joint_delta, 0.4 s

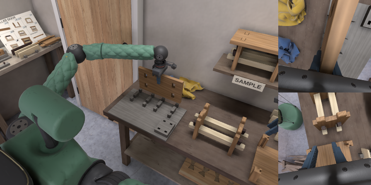R joints -35 106 43 86 124 -94 -81, 699 -660 252, 0 38 -93, 100 0 0, 40. L joints 104 23 -92 90 97 -91 -23, 825 -27 192, 9 0 -100, -100 0 -9, 20. Torso joints 500. Base. Camera -152 -512 989, 64 42 -64, 55 -84 0

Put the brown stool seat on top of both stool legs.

R499501500500500501500500 L533479477576354569599480 B500500500
